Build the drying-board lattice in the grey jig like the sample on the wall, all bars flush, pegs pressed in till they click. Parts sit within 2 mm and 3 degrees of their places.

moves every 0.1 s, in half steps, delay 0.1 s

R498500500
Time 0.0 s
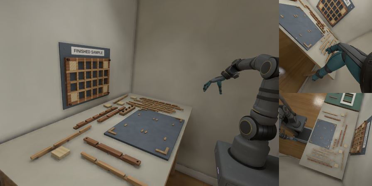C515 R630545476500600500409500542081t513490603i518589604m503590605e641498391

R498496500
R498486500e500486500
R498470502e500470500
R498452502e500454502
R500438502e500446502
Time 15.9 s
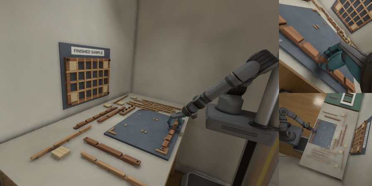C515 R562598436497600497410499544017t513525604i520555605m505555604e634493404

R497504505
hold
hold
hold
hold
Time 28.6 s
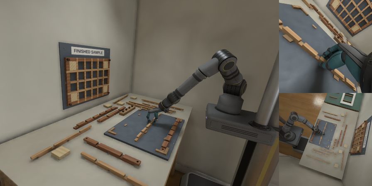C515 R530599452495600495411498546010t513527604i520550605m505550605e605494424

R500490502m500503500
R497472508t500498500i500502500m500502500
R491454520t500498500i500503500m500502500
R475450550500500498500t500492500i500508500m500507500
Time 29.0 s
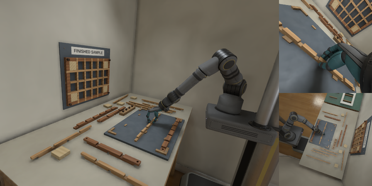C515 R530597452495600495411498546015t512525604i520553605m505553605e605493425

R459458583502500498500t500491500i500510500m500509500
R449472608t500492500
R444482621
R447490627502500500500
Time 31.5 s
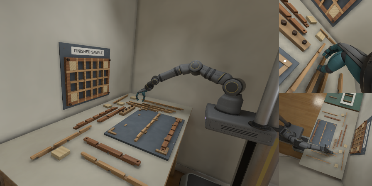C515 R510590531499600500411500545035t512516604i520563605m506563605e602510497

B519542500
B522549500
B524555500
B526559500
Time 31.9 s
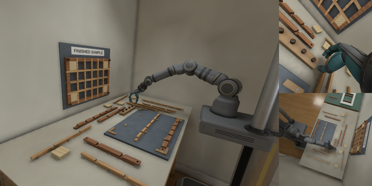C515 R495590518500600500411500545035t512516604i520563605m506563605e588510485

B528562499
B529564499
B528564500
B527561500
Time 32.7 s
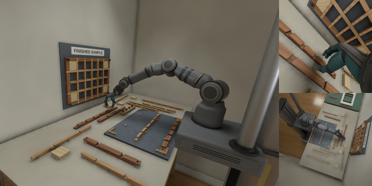C515 R453590482500600500411500545035t512516604i520563605m506563605e547510450

B513529500
B509519500
B504509500
hold
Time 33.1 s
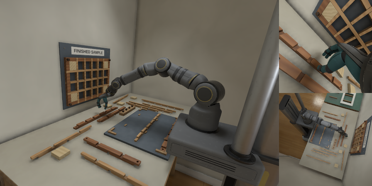C515 R444590474500600500411500545035t512516604i520563605m506563605e536510440

hold
hold
hold
R499524496
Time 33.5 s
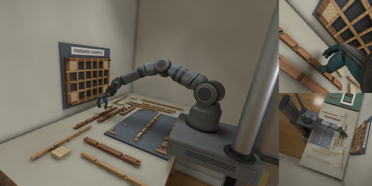C515 R445590474500600500411500545035t512516604i520563605m506563605e536510440

R499546492t500501500i500498500m500498500
R499556492t501504500m500499500
R497546496t500502500
R500536498t500504500i500495500m500496500
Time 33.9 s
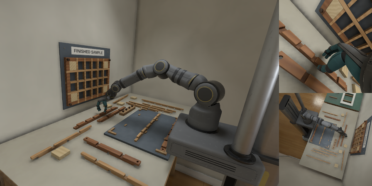C515 R444597473500600500411500545032t513517604i520562605m505562605e535513439

R500530500t500504500
Ri500495500m500496500
R500510502t500503500i500495500m500496500
Rt500503500i500495500m500496500
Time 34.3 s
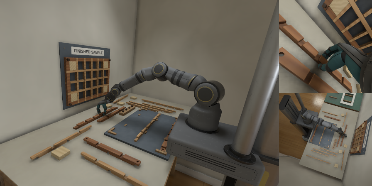C515 R444601473500600500411500545024t513521604i520557605m505558605e533516439

Rt500503500i500501500m500496500
Rt500499500m500496501
Rt500499500i500499500m500501500
Rt500506499i500495499m500498499
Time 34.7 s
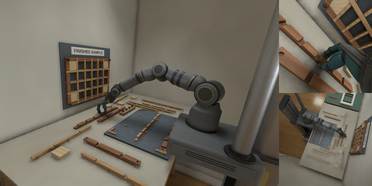C515 R444601473500600500411500545021t513522604i520556605m506555606e533517439

Rt501513497i499492498m500496498
Rt501517495i499491497m499493497
hold
R500484500m499493497
R500460500i499491498
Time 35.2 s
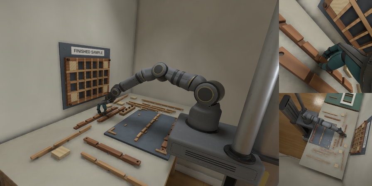C515 R444602473500600500411500545017t513524604i520554605m505554605e533517439

R512432502
R536416509
R568422511
R602446508
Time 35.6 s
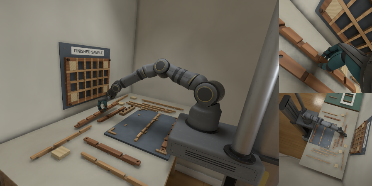C515 R446593474500600500411500545017t512524604i520554606m505554604e536510440

R625474498500500498500
R636490491
R639500482
R640504478
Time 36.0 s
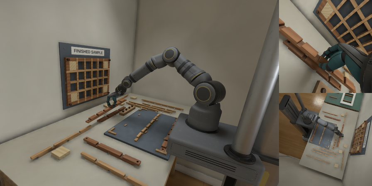C515 R463587474499600501411499545017t512524604i520553606m505554604e546494439

R642508474
R639512472
R627518472
R606522475
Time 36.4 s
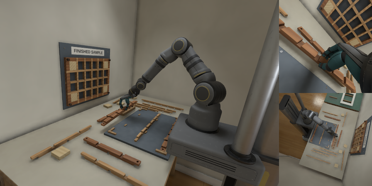C515 R486587471500600501411499545017t512524604i520553606m505554604e556482434

R576524481
R547524487
R523518495
hold
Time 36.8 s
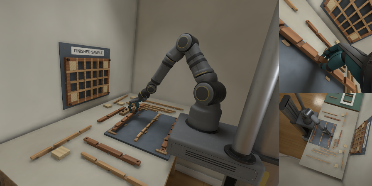C515 R500591467500600500411500545017t512524604i520553606m505554604e559479432

hold
hold
R500500500
hold
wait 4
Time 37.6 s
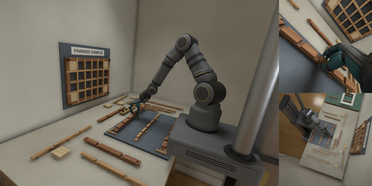C515 R501592467500600500411500545017t512524604i520553606m505554604e559479432

R498500500t502515495i498490496m500494498
hold
hold
hold
R496512499502500502500e479506493
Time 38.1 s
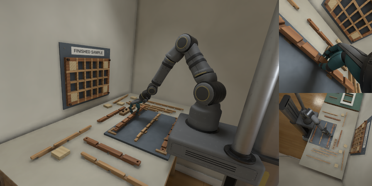C515 R501592467500600500411500545017t512524604i519553605m505554605e558479432

R496520499502502502500e466510491
R493522497502502502500
R495516495500502502500
R497514496494500503500
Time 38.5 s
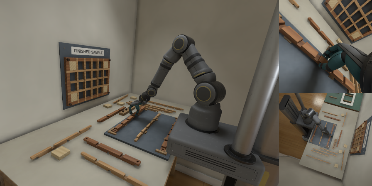C515 R500595466499600501411499546017t512524604i519553605m505554605e555480431

R500512500491500505500
R495510505489500506500
R491506507491500505500
R485502510
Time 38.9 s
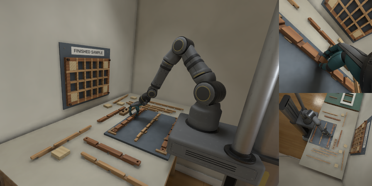C515 R500597466497600497411499546017t512524604i519553605m505554605e555482434

R485502508
R489504508
R495506505
R500506500t503516496i499492498
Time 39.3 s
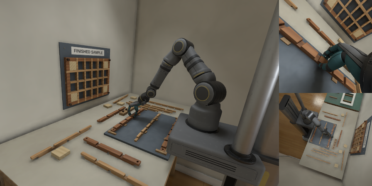C515 R498598468496600495411499546017t512523604i519552605m505553604e556484437

R502508500
hold
hold
hold
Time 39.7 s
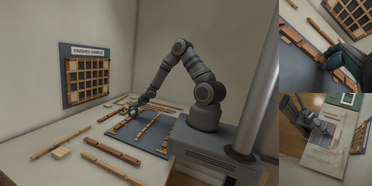C515 R498599467496600495411499546017t512524604i519553605m505553605e556484437

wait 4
R500502500t501508498i500495499m500497499
R500504500t500499500i500499500m500499500
R500502500i500501500m500501500
Rt500499500i500502500m500502500
R500496500t500499500i500502500m500503500
R498490502t500498500i500503500m500503500
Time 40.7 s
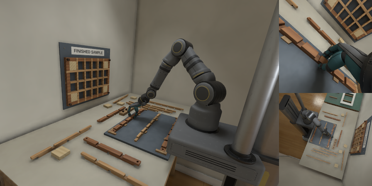C515 R498599467496600495411499546021t512522604i519555606m505556605e555485437

R494472503t500496500i499503500m500503500
R487456508t500498500i500502500m500501500
R459452522502498498500t501496500i500504500m500503500
R429460538504498497500t501498500m500503500
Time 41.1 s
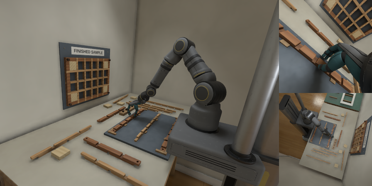C515 R497594468496600495411499546027t512519604i519558606m505558605e558483436

R404474552506498497500i501503500
R393484560506498497500
R392494562506498497500
R393502560506500497500
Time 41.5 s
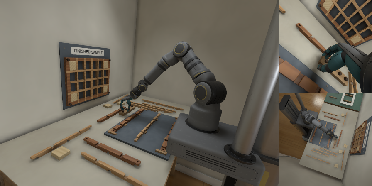C515 R482590476498600497410500544032t513517604i520562606m505561605e559488442

R406512552
R425518539504500497500
R451520525
R474518514
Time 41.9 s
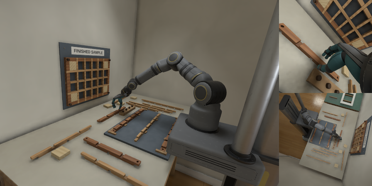C515 R468592484500600499410500544032t513517604i520562606m505561605e554501449

R489512506
hold
R500504500
hold
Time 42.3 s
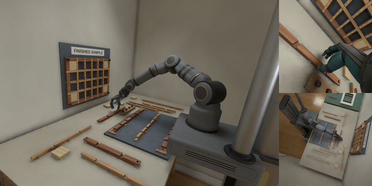C515 R466594485500600500410500544032t513517604i520562606m505561605e551505450

hold
hold
hold
R500520500500502500500
R500538502t500503500i500496499m500498500
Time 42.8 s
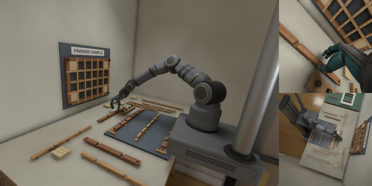C515 R466594485500600500410500544032t513517604i520562606m505561605e551505450

R500546500t500505500i500494499m500496500
R500538500t500505500i500494500m500496500
R500522500t500505500m500496500
Rt500504500i500496500m500496500
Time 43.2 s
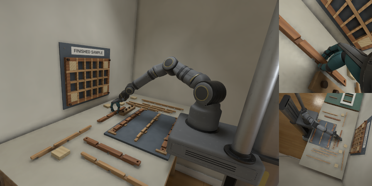C515 R466601485500600500411500545023t513522604i520556605m505558605e549508450

Rt500504500i500494500m500496500
Rt500499500i500499500m500496500
Rt500504499i499498499m500499500
Rt501511497i499496498m500497498
Rt501517495i499493498m500495498
R500500500t501517495i499492498m500494498
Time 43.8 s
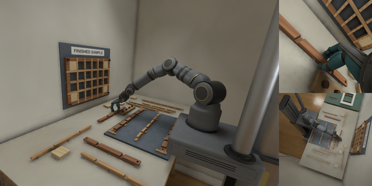C515 R466602485500600500411500545019t513523605i520554605m505554605e548509450

R500486500i499491498m500493498
R500460500m500493497
R508436503500506502500
R521420507500518502500e521434479
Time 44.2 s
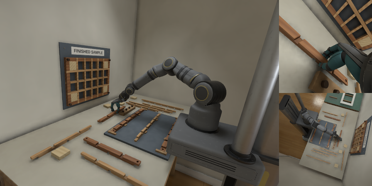C515 R466600485500600500411500545017t512524604i520554606m506554605e549508450

R540428511500530500500
R552450513500538498500
R561472514500544498500
R567488515500546500500
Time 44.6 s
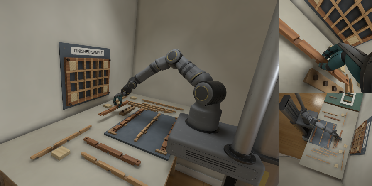C515 R471589486500600500417500556017t512524604i520554606m506554605e551497445

R573494516500548500500
R577496513500548500500
R581496513500550500500
R582496511500550500500t503516495
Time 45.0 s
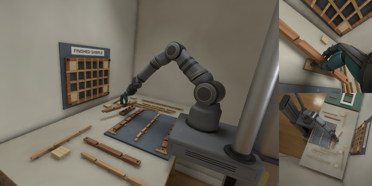C515 R482588489500600500434500575017t512524604i520554606m506554605e547488434

R586496508502550500500
R590498505502548498500
R594498505502548498500
R595498503500548500500
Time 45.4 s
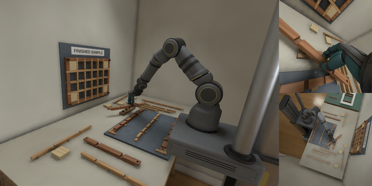C515 R496587490500600500457499590017t513524604i520554606m506554605e541485423

R599498502500548500500
R603500500500548500500
R609500497500548498500
R611500496500548498500e503490477
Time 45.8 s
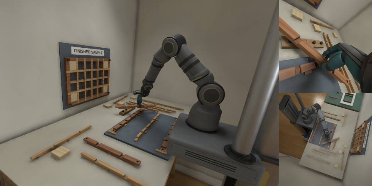C515 R511587490499600501483499599017t513524604i520554606m506554605e539483415

R614500494500548498500e506490483
R618500493500548498500e506492487
R622502491500548498500e503494490
R626506488500548500500e499498496
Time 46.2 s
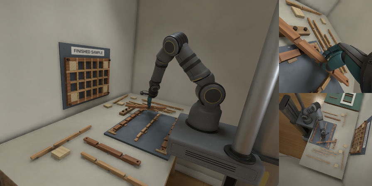C515 R530587489500600500510500600017t513524604i520554606m506554605e540482412

R618512489500544500500e494504501
R602516490500538500500
R574518494500528498500
R546520496
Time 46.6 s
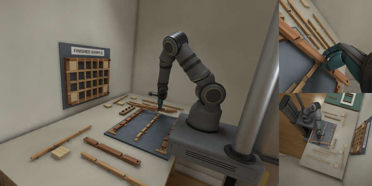C515 R549589488500600500534500594017t513524604i520554606m506554605e539482411

R522516497500508498500
R508510499
R502504500
hold
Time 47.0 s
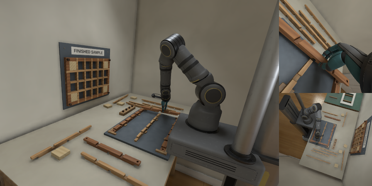C515 R555591487501600500541499591017t513524604i520554606m506554605e537484412

hold
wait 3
R500510502
R501520504500500498500
R501522504
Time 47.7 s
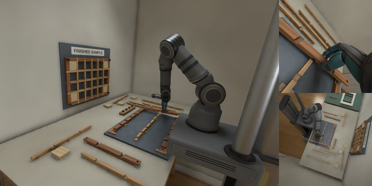C515 R555592487501600500541499591017t513524604i520554606m506554605e536485412

R499518504499504496500
R500510502500514498500
R500506500500522500500
R500508500
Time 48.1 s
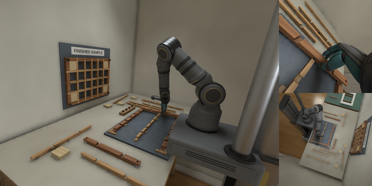C515 R555595487502600500543499590017t513524604i520554606m506554605e534488414

R500510500503506504500
R500514500503496506500
R502512500505492507500
R502514500505492509500
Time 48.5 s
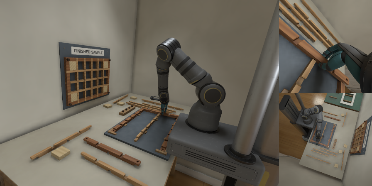C515 R555597487501600501548499587017t513524604i520554606m506554605e533489415

R502512500505494509500
hold
R500504500
hold
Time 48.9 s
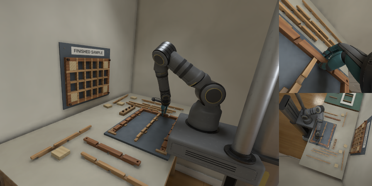C515 R555599487496600503545499589017t513524604i520554606m506554605e529494412

hold
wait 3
R500502502t501508498i499495499m499497499
R500504502498500500500t499500500i500499500m500499500
Rt500499500i500501500m500501500
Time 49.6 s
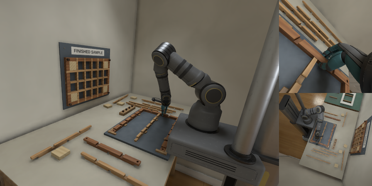C515 R555599487495600504545499589018t513524604i520554606m505554605e529494412

R500502502t500499500i500502500m500502500
R500498502t500499500i500503500m500503500
R498490502t500498500i500503500m500503500
R495472509t500496500i500505500m500504500
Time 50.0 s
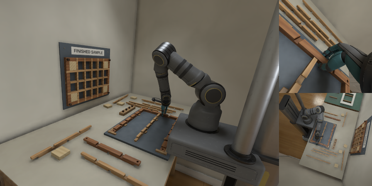C515 R555599487495600503545500589022t513522605i521557606m506557605e529494413

R487454522t500499500i500502499m500501500
R472452557500500498500i500500499
R459460593497500496500
R459472623
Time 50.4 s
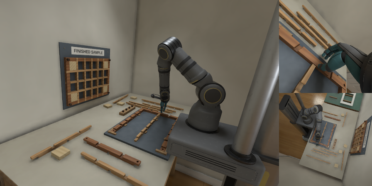C515 R552593492496600503545500589026t513520605i520559605m506559605e535488415

R469482640497500496500
R498492642497500496500
R525502636
R548510610498500498500
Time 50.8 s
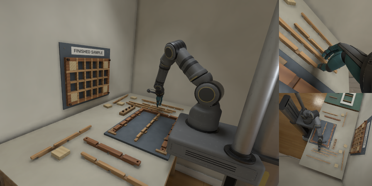C515 R549590514499600501545500589025t513520605i521558605m506558605e546487432

R554516581498498498500e548534566
R543520546e532526542
R527520522e516518524
R511514508e503512510
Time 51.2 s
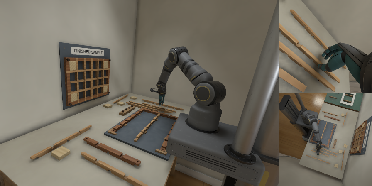C515 R556593526500600499545501589025t513520605i521558605m506558605e554493444

Re499506504
hold
hold
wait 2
R500500500
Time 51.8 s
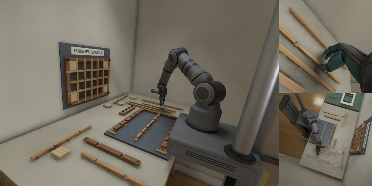C515 R557594527500600499544501590025t513520605i521558605m506558605e554494445

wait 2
R500518500t500502499i499500500
R500536500502502500500t500507499i499498500m500498500
R500544500t500505500i500496500m500496500
R500538500
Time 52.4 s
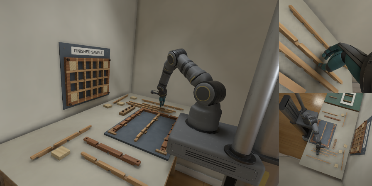C515 R557598527500600500545500589021t513524604i520558605m506557605e553496445

R500522500t500502500i500496500m500496500
R500510500t500503500i500496500m500496500
Rt500503500i500496500m500496500
Rt499503500i500496500m500496500
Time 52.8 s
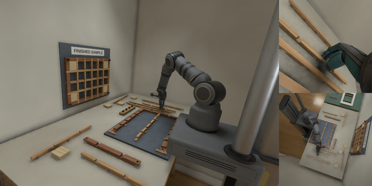C515 R557601527500600500545500589013t513527604i520553605m506552605e551500446

Rt499503500i500496500m500496500
Rt500499500i500495500m500501500
Rt501505498i499498499m500498499
Rt501512496i499497498m499496498
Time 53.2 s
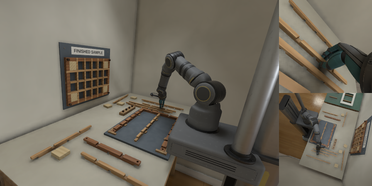C515 R557601527500600500545500589010t513527605i521549606m506551605e551500446

Rt502517494i498495497m499493497
R500500500i499494498
R500486500t501514495i499493498
R500462500m500493497
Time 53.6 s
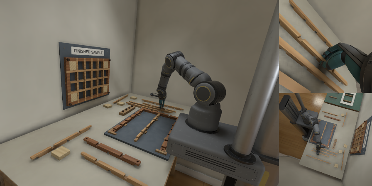C515 R557602527500600500545500589007t513530604i520550605m505550605e551500446

R496438486t501513495i499492497
R492424461
R486428429500502498500
R482446402498504498500e487430423
